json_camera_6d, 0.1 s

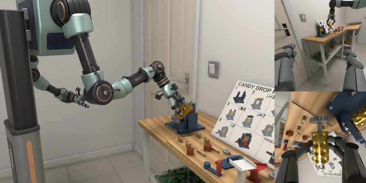R 215 92 1108, 56 83 -1, 45 -29 85, 36, tips 0 -27 145, 12 27 146, -12 26 146. L -280 63 1520, 90 10 -41, -42 40 -82, 126, tips 0 75 145, 12 -74 147, -12 -74 147. Base. Camera 1339, -2 -97 -23
{"right": {"position": [0.215, 0.092, 1.108], "rotation": [-0.700, 0.475, 0.534, 0.446, -0.293, 0.846], "gripper": 0.036, "thumb": [0.000, -0.027, 0.145], "index": [0.012, 0.027, 0.146], "middle": [-0.012, 0.026, 0.146]}, "left": {"position": [-0.280, 0.063, 1.520], "rotation": [-0.083, -0.911, -0.405, -0.419, 0.400, -0.815], "gripper": 0.126, "thumb": [0.000, 0.075, 0.145], "index": [0.012, -0.074, 0.147], "middle": [-0.012, -0.074, 0.147]}, "base": [0.000, 0.000, 0.000]}

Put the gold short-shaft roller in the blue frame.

{"right": {"position": [0.212, 0.081, 1.117], "rotation": [-0.771, 0.525, 0.362, 0.296, -0.208, 0.932], "gripper": 0.021, "thumb": [0.000, 0.006, 0.130], "index": [0.012, 0.000, 0.137], "middle": [-0.012, -0.001, 0.137]}, "left": {"position": [-0.281, 0.063, 1.520], "rotation": [-0.084, -0.911, -0.404, -0.419, 0.400, -0.815], "gripper": 0.126, "thumb": [0.000, 0.075, 0.145], "index": [0.012, -0.074, 0.147], "middle": [-0.012, -0.074, 0.147]}, "base": [0.000, 0.000, 0.000]}
